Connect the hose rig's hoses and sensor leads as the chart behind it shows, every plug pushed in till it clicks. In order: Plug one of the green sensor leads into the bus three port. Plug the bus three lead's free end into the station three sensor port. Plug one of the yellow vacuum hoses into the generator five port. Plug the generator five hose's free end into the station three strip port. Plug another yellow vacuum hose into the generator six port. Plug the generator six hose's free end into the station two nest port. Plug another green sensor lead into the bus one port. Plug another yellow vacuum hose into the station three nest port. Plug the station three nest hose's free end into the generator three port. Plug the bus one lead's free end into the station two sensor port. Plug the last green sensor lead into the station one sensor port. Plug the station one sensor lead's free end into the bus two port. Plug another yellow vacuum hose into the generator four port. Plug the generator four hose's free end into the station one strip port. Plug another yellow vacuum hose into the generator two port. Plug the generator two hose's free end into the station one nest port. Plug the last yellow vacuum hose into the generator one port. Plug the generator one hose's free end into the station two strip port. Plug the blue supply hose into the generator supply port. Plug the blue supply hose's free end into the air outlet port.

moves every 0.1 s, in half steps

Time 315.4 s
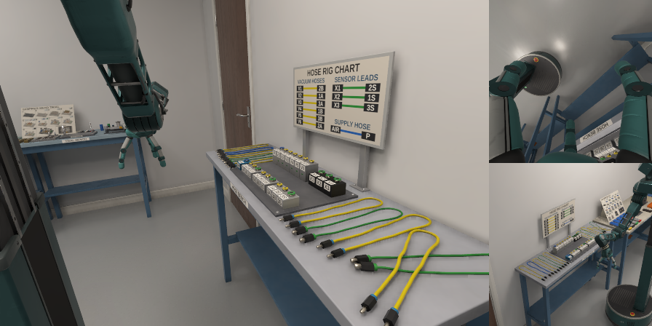C518 R408562467500600500588500548148t500416653i573542653m427542653e435515411

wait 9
R501500502502498499500
R506496517513492499500t500506500i495497500m505497500
R512494535526486496500t500512500i490494500m510494500
R514492541532482494500t500511500i490494500m510494500
R512490542531480493500t500509500i491495500m509495500
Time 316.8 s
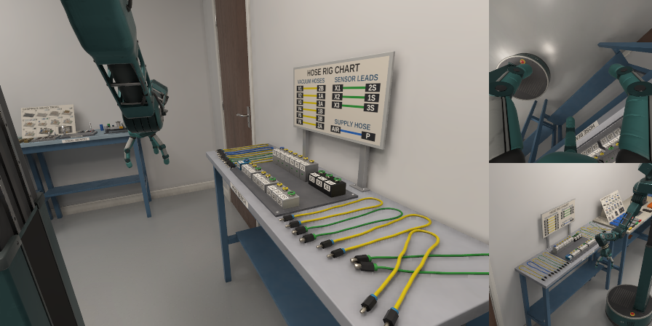C518 R410561473502599515583490555130t500427653i563537653m437537653e435516410

R511486540531480493500t500506500i491495500m509495500
R510484539530478491500t500505500i491495500m509495500
R511482536529478489500t500505500i491495500m509495500
R510482534527478490500t500507500i491495500m509495500
R508480532527478490500t500508500i490494500m510494500
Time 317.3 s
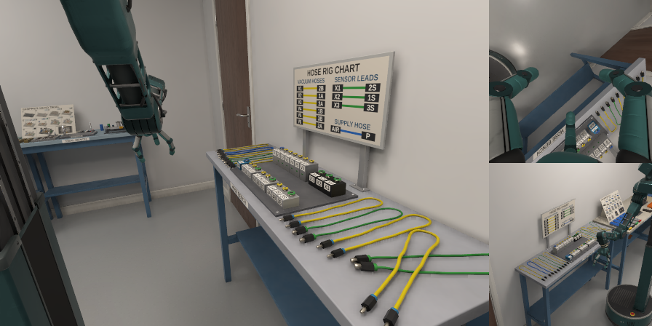C518 R413557484504591541569467565103t500436653i550529653m450529653e435517409

R509480530528476488500t500508500i490494500m510494500
R506478529527476486500t500508500i490494500m510494500
R505476527524476485500t500508500i490494500m510494500
R503476524524476485500t500508500i489494500m511494500
R502476522524476485500t500510500i489494500m511494500
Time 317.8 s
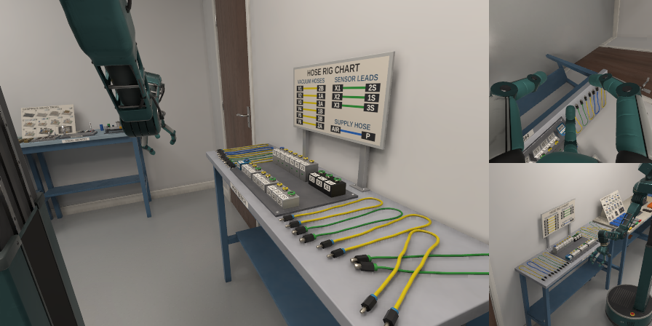C518 R414550492502578562548444568071t500450653i535520653m465520653e434518408

R501476521521474485500t500512500i489493500m511493500
R501476516520474483500t500512500i489493500m511493500
R500476514519474481500t500513499i488493499m512493499
R497478514519474481500t500513499i493496499m507496499
R495476510518474479500t500513500i495497500m505497500
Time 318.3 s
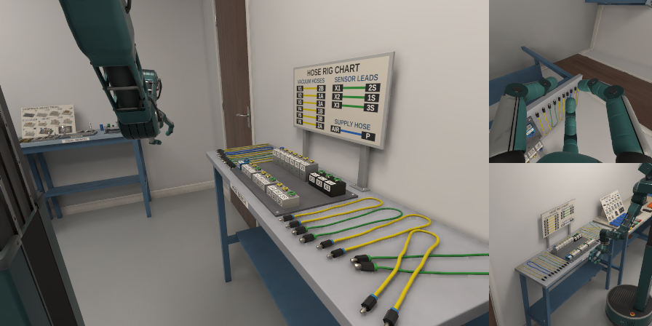C518 R414544497497565576521426564033t500469652i519511652m481511652e433519406

R495478508515474479500t500512500i496498500m504498500
R494478506515474479500t500501499i498499499m502499499
R493480504515474479500t500505498i490494496m510494496
R492482503514474477500t500504500i499500500m501500500
R491482501511474476500t500505499i496498498m504498498
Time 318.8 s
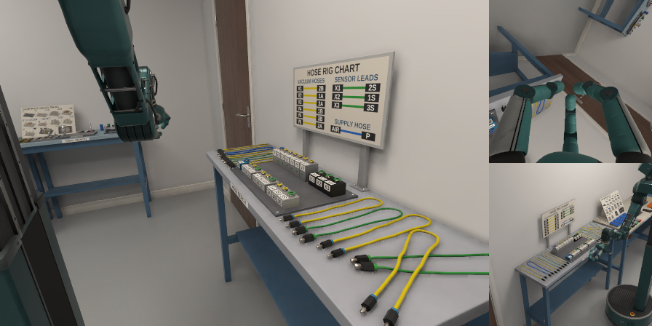C518 R412538499489556582490417555014t500480651i511507651m489507651e432520404

R492484498511474476500t500509497i491495495m509495495
R492486495510476475500t500501501i503502502m497502502
R491488494509476476500t500501500i499499500m501499500
R489486493507474474500t500497502i507504503m493504503
R490490492506474472500
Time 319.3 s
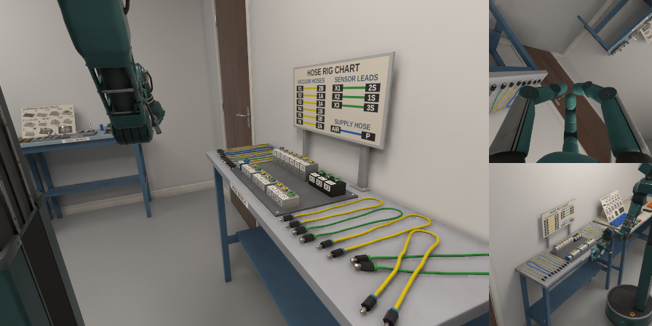C518 R409534498481552583459419542010t500484651i511506651m489506651e430522402

R491492489505476474500
R490494487505476474500i502501501m498501501
R490494487505476474500
R492496486502476473500
R492498484501476471500
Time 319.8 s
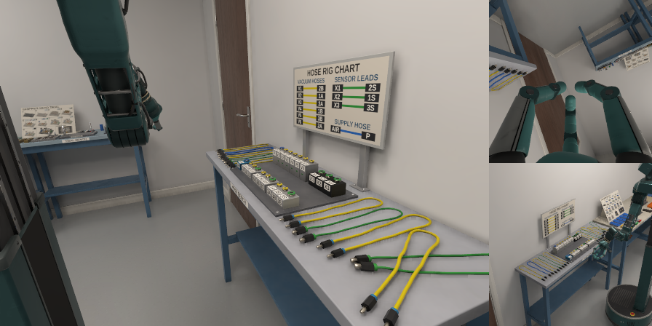C518 R407532495476555580432431526018t500483652i515509652m485509652e428523400

R494498483501476471500
R494498483499478472500
R495502480498478471500
R493502478497478469500
R496502479495480470500
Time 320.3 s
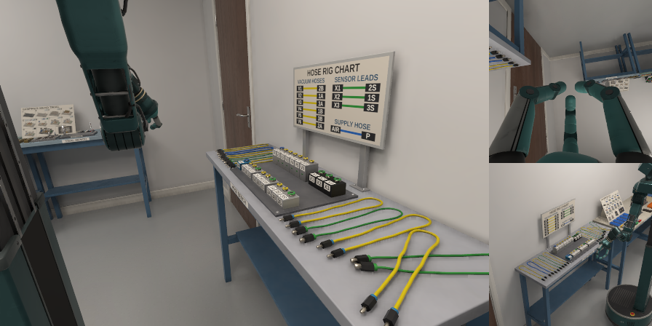C518 R405533490475563574412453510018t500483652i515509652m485509652e426524398

R498504478495480470500
R500504477495480470500
R499504475494480471500
R500502474493480469500
R503504475493480469500
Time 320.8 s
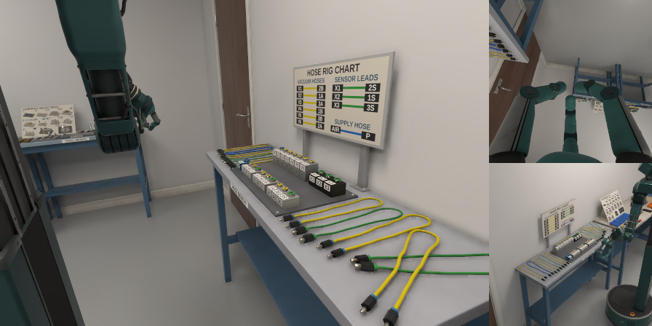C518 R405534483481573566402480494018t500483652i515509652m485509652e424525395

R503504475493482469500
R504504472490484469500
R505502471490484469500
R505502471490484469500
R507502470490484469500
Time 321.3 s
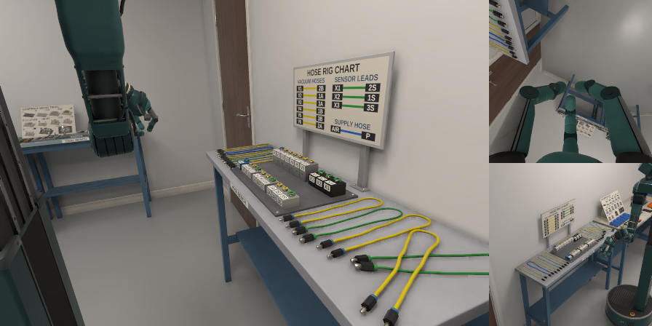C518 R406535475493582557403507479018t500483652i515509652m485509652e422526392

R507500470487484468500
R509500469487486468500
R509498469487486468500
R510496468487486468500
R512496467487488468500
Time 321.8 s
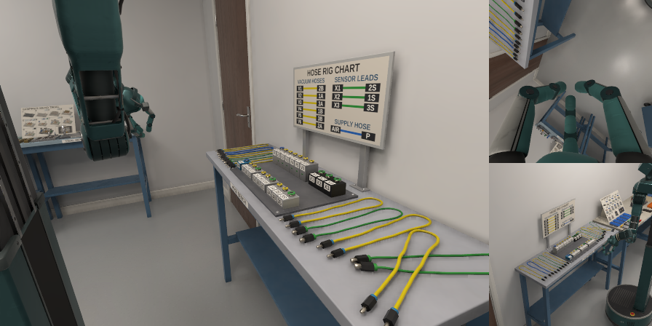C518 R409535466512588547412531463018t500483652i515509652m485509652e419527389

R512494467485488469500
R511492465484488467500
R509490466484490467500
R511490465484490467500
R511488465484492467500
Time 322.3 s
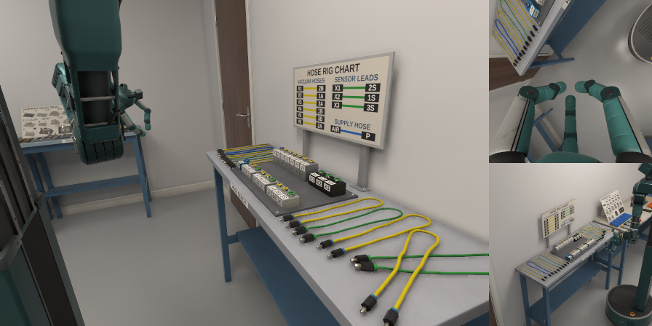C518 R413532457533587537429549449018t500483652i515509652m485509652e417527385

R510486463484492467500
R510484463484492467500
R509484466485492469500
R507490477490496480500
R502496492
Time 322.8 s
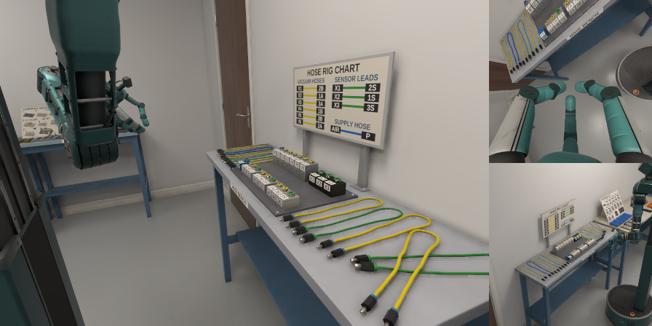C518 R416528448554579529447558438018t500483652i515509652m485509652e416528381

hold
hold
hold
B501500500
B510500500
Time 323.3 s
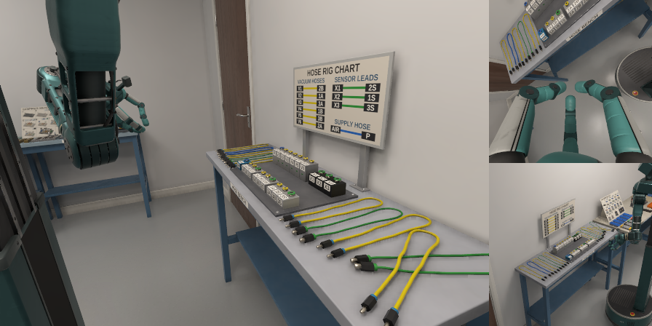C518 R416528448554579529447558438018t500483652i515509652m485509652e416528382

B525500500
B539500500
B545500499
B541500499
B528500499
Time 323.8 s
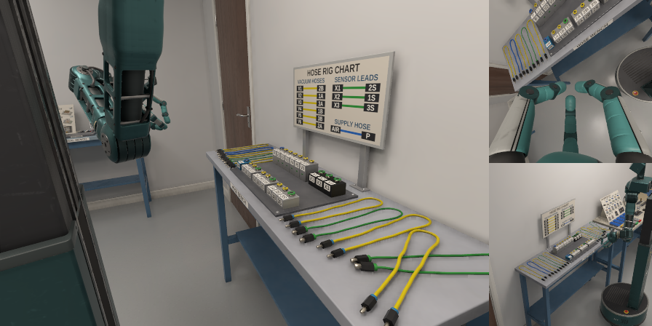C518 R434529458553579529447558438018t500483652i515509652m485509652e432528390

hold
B501500496
B498500490
B499500483
B500500477
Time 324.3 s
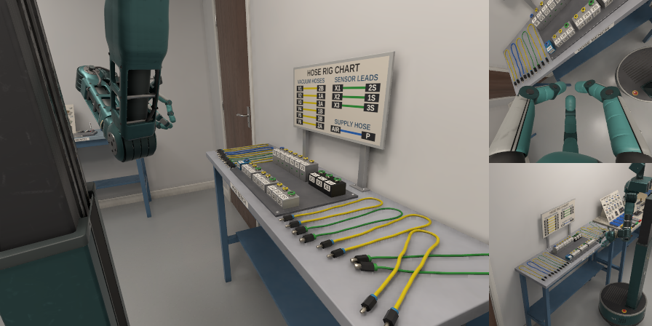C518 R436528458555579528446559440018t500483652i515509652m485509652e435528392

R513502506 B500500470
B500500464
B500500458
B500500453
R499498498 B500500448
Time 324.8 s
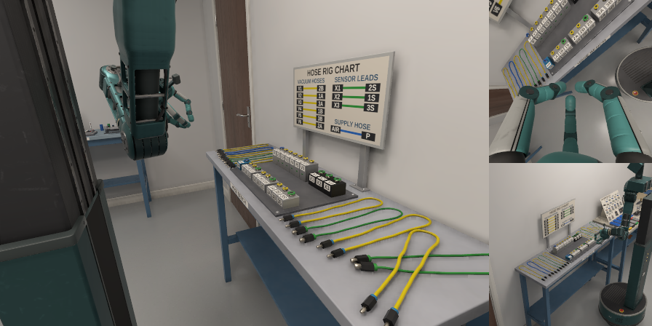C518 R452528458558579520438558448018t500483652i515509652m485509652e441528393

B500500443
B500500438
R503500501 B500500434
B500500430
B500500426
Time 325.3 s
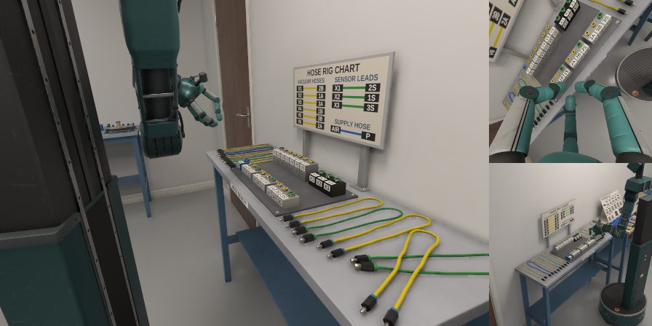C518 R477528454561579506427558464018t500483652i515509652m485509652e450528393

B500500422
B500500420
B500500418
R502500499 B500500416
B500500414
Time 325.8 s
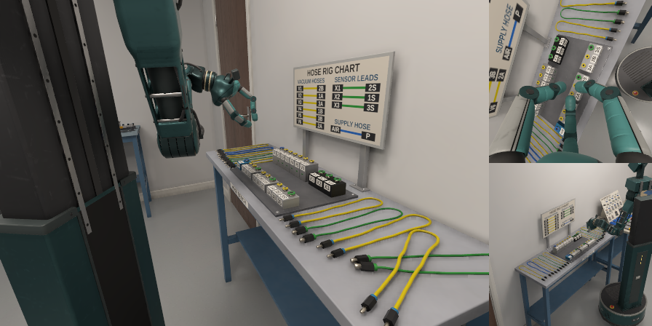C518 R502528443560579489420558484018t500483652i515509652m485509652e462528390

B500500413
B500500412
B500500413
B500500414
B500500415
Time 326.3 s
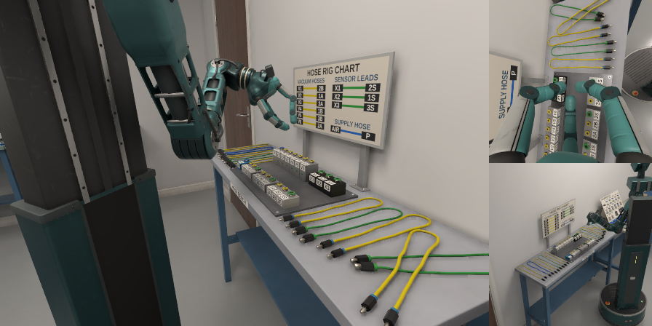C518 R530528418553579469420558513018t500483652i515509652m485509652e473528384

B500500415
B500500418
B500500420
B500500424
B500500427
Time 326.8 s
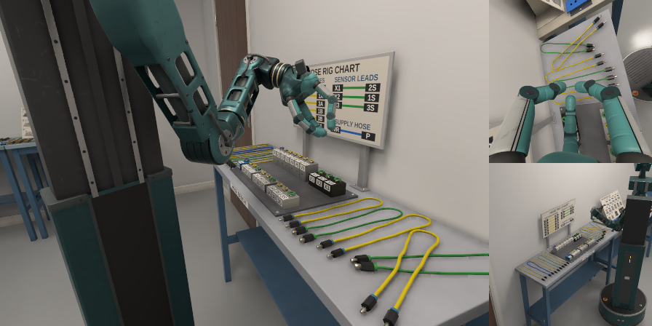C518 R545528390541579455427558536018t500483652i515509652m485509652e481528374

B500500431
B500500435
B500500440
R498500501 B500500445
B500500450
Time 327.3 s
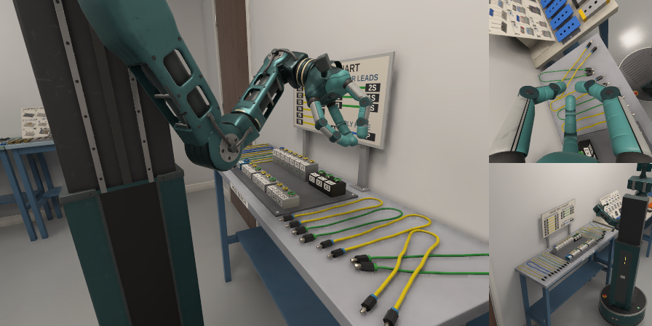C518 R551528366529579446438558552018t500483652i515509652m485509652e484528366

B500500455
B500500461
B500500467
R501500502 B500500473
B500500479
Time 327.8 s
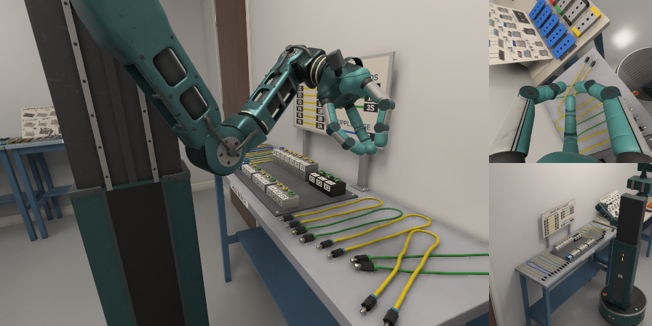C518 R551528351521579443446558560018t500483652i515509652m485509652e486528360

B500500486
B500500492
hold
hold
hold
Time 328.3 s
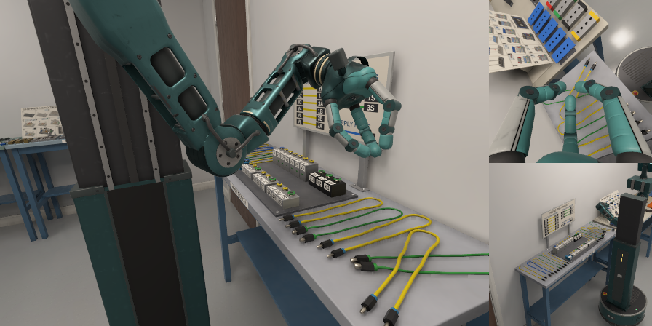C518 R551528348520579442447558562018t500483652i515509652m485509652e486528359

B497500500
B487500499
B472500498
B458500498
B448500498
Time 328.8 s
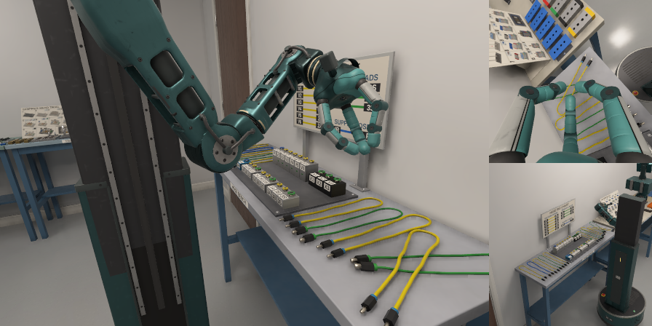C518 R548529356519580443448558563018t500483652i515509652m485509652e483528369

B442500497
B443500496
B449500496
B459500497
B473500498
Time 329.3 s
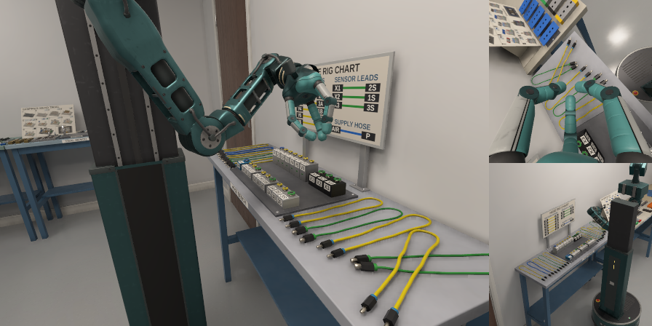C518 R538528384519579442448559563018t500483652i515509652m485509652e473528395

B488500500
hold
hold
hold
hold
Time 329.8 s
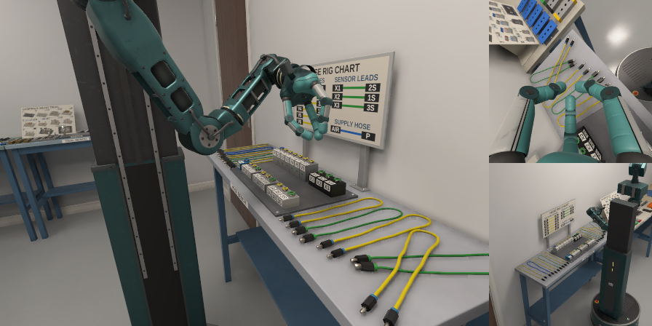C518 R538528385519579442448558563018t500483652i515509652m485509652e473528398

hold
hold
hold
hold
R502516496504500507500
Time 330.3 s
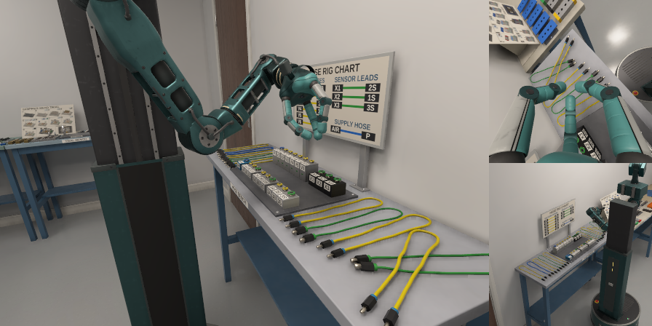C518 R538528386519579442448558563018t500483652i515509652m485509652e473528398

R505534497508500516500
R506544499512500523500
R508544497514500527500
R508546495515500531500
R508546495516498533500
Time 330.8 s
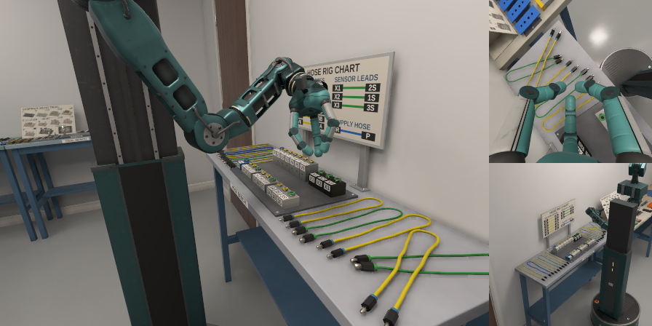C518 R539538385504586449439542567018t500483652i515509652m485509652e477527396

R508546497518498533500
R508546497518498533500
R508544497517496532500
R507546496517496532500
R508544495516500533500
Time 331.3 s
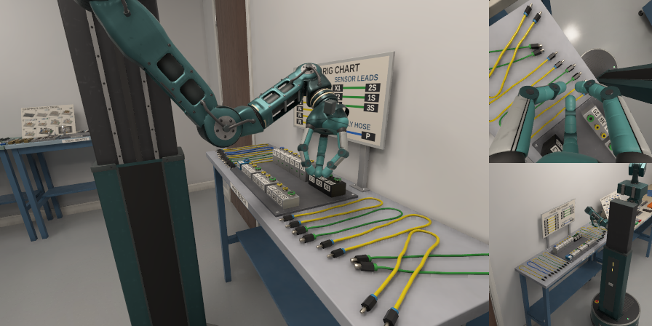C518 R540552385474590464429507570018t500483652i515509652m485509652e485523393

R508542495516502533500
R508544497516502533500
R508546497516502530500
R510544496513502525500
R507544496511500521500
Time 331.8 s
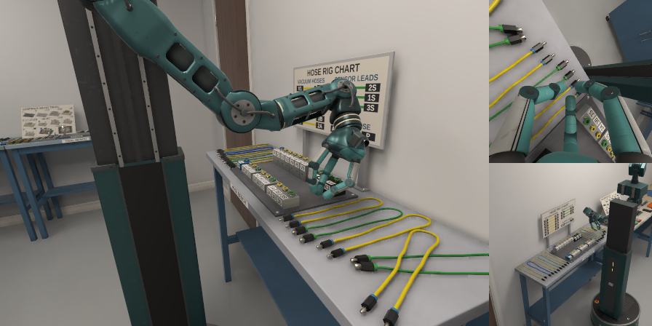C518 R542564384448582477433477570018t500483652i515509652m485509652e497514391

R505544497508500514500
R503542498506500506500
R502528499504500502500
hold
hold
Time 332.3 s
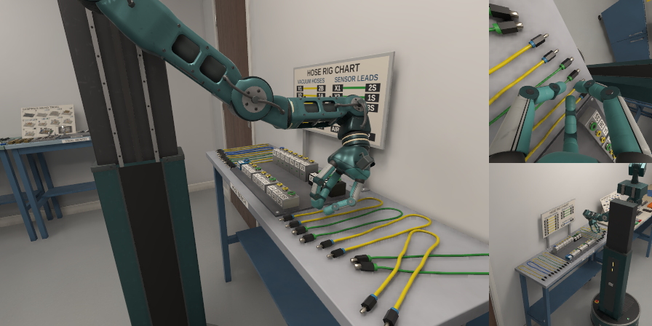C518 R542572384441579481435468569018t500483652i515509652m485509652e502509390

R500500500499500498500
hold
R497502499
R487514499
R476528496
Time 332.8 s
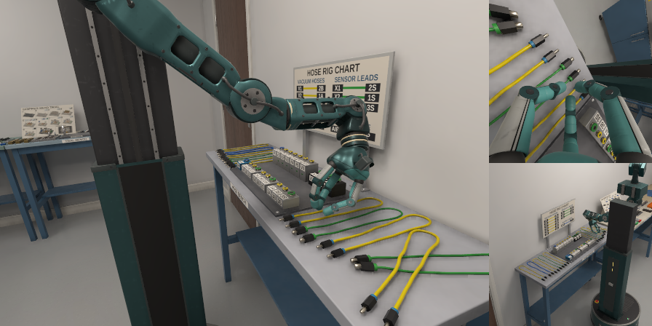C518 R541573383442579480435469569018t500483652i515509652m485509652e501511390

R469538496
R467542497500498500500
R476540499
R485536498
R493530500
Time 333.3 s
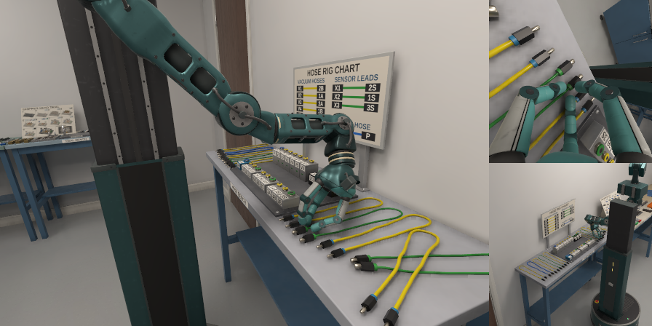C518 R535584383442579480434469569018t500483652i515509652m485509652e495516389

R497522499
Rt500500501i498499500m501500501
R497516499t500500502i496498500m501499501
Rt500500502i500500501
Rt500501502m502499502
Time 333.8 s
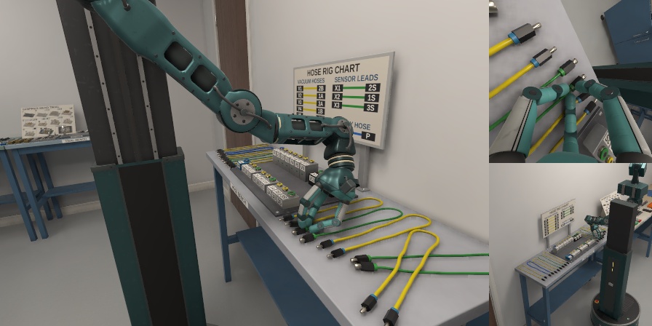C518 R535585383442579479434470569011t500489651i516509653m489506651e496515390

Rt500501502i499500499
Rt500501502m502499501
Rt500502501
Rt500501500i495497498m503498499
R493514500t500503498i492495496m507496496
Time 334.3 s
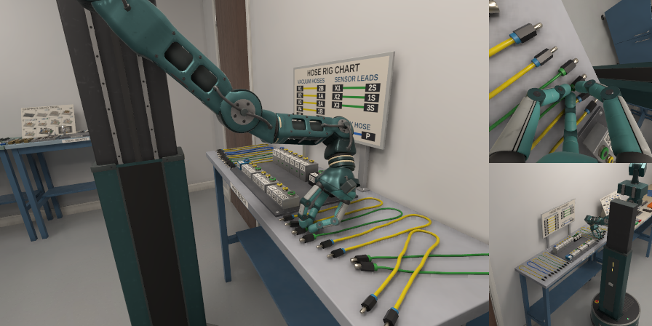C518 R535585383442579479434470569007t500492652i515509652m491505652e496515390

R493506500
R493496500i492495497
R494486499
R497476499
R499468498
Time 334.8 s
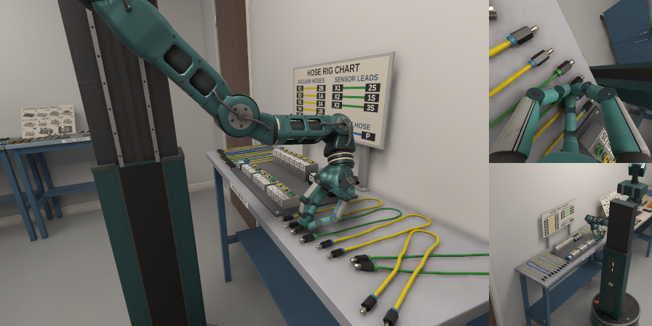C518 R534582383442579480434469569003t500491651i509505650m491505652e494517389

R499464498
R500458500
R500456500
R500472500
hold
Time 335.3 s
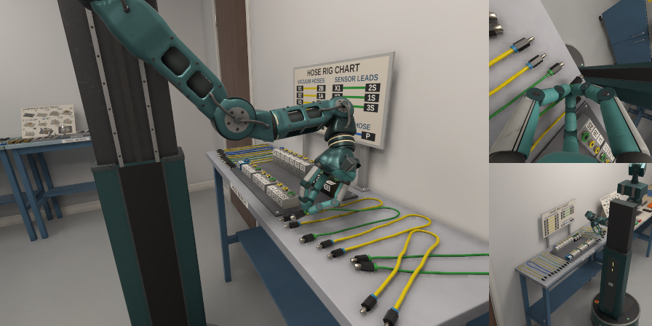C518 R534573383442579480434469569002t500491651i508505650m492505652e492519389

hold
R500500500
R504496502
R521476511
R539454521499500498500
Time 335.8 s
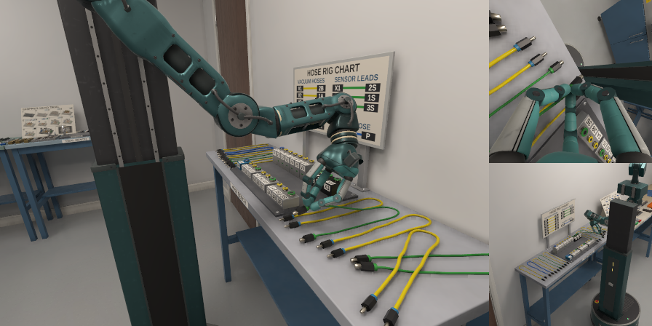C518 R537569384442579480434469569002t500491651i508505650m492505652e494517389

R547442527501500494500
R545444526503500489500
R541448524506500482500
R540448522509500476500
R540446522510500470500
